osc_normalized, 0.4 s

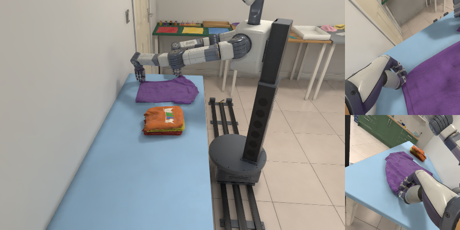R 533 17 31, -21 16 -96, -49 84 24, 0, tips 15 43 122, 20 57 125, 4 54 124, -12 52 121, -27 53 109. L 718 237 24, -9 2 -100, -56 82 6, 0, tips 16 -44 121, 21 -57 125, 4 -55 124, -13 -53 122, -28 -55 109. Base. Camera -301 1575 816, 42 -72 -55, -86 -50 1

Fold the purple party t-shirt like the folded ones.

[-0.040, 0.057, 0.178, -0.070, -0.039, 0.006, 1.00, 0.000, 0.000, 0.000, 0.000, 0.000, 0.000, 0.000, 0.000, 0.000, 0.000, 0.000, 0.000, 0.000, 0.000, 0.000, -0.011, 0.020, 0.044, -0.021, -0.011, 0.000, 1.00, 0.000, 0.000, 0.000, 0.000, 0.000, 0.000, 0.000, 0.000, 0.000, 0.000, 0.000, 0.000, 0.000, 0.000, 0.000, 0.000, 0.000, 0.000]
